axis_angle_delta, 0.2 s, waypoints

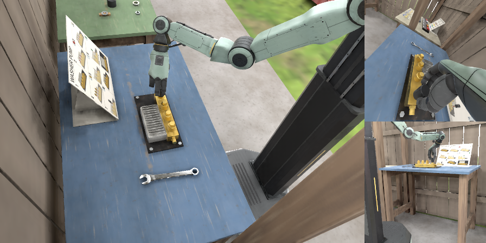R 562 -296 959, 0 -1 -100, 38 93 -1, 40, tips 20 26 149, 31 86 150, 8 86 150, -13 49 79. Base. Camera 806 488 1817, -26 -54 -80, -95 30 11

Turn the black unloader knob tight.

position: 0.1 0.1 0.2; rotation: 0.02 0.02 1.00 17.5; thumb: 0.0 0.0 0.0; index: 0.0 0.0 0.0; middle: 0.0 0.0 0.0; ring: 0.0 0.0 0.0
base: 0.0 0.0 0.0
